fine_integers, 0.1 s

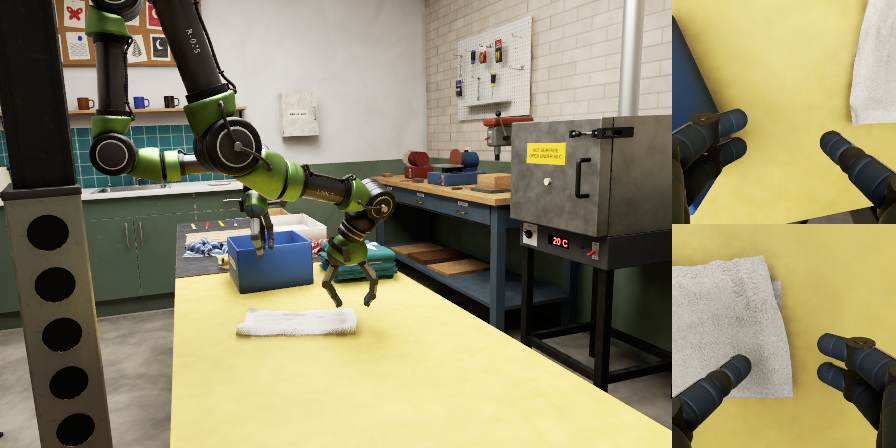R 458 -175 863, 8 -1 -100, 83 -55 7, 47, tips 0 -33 145, 12 32 146, -12 31 146. L 357 95 952, 10 -2 -99, -57 -82 -4, 53, tips 0 35 145, 12 -34 147, -12 -35 147. Base. Camera -110 -1109 1227, 49 86 -17, 86 -50 -4
45823,-17550,86327,27253,14661,1100,4740,0,-3273,14525,1152,3213,14628,-1151,3142,14607,35705,9497,95170,-29783,9459,-1579,5252,0,3514,14540,1152,-3444,14659,-1151,-3453,14674,0,0,0

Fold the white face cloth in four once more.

45316,-17369,83951,27681,15345,73,4744,0,-3248,14522,1151,3243,14630,-1151,3169,14609,35702,9497,95171,-29784,9460,-1578,5228,0,3487,14537,1152,-3433,14666,-1151,-3516,14616,0,-5,1
